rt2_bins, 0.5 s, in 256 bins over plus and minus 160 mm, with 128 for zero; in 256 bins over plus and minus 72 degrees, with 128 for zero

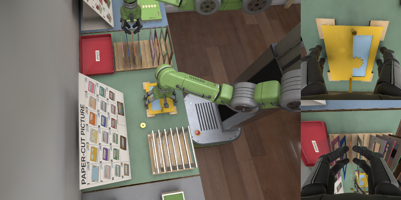R 589 -323 162, 0 0 -100, -100 -1 0, 8, tips 18 -12 147, 18 12 147, -18 13 146, -18 -12 146. L 481 17 19, 0 3 -100, 100 1 0, 126, tips 18 79 144, 18 -79 144, -18 -78 144, -18 79 144. Base. Camera 621 342 941, -9 -34 -94, -99 13 5

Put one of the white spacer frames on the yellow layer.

0 128 128 128 128 128 128 237 128 128 128 128 128 128 128 128 128 128 128 128 135 151 179 125 128 127 38 128 119 130 128 144 129 128 143 129 128 112 130 128 128 128
